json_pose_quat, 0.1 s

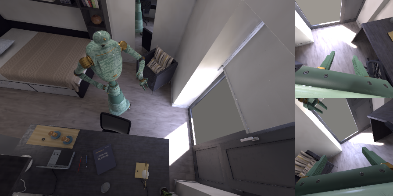R 197 -92 1083, 70 61 -37, 52 -79 -31, 110. L 517 220 1201, 61 9 -79, 16 -99 1, 55. Base. Camera 1072 -497 2445, -30 42 -85, 70 70 11
{"right": {"position": [0.197, -0.092, 1.083], "rotation": [0.282, -0.813, -0.152, -0.486], "gripper": 0.110}, "left": {"position": [0.517, 0.220, 1.201], "rotation": [0.022, -0.942, -0.077, -0.325], "gripper": 0.055}, "base": [0.000, 0.000, 0.000]}

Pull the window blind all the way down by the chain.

{"right": {"position": [0.197, -0.092, 1.082]}, "left": {"rotation": [0.022, -0.943, -0.077, -0.324]}, "base": [0.018, 0.009, 0.032]}
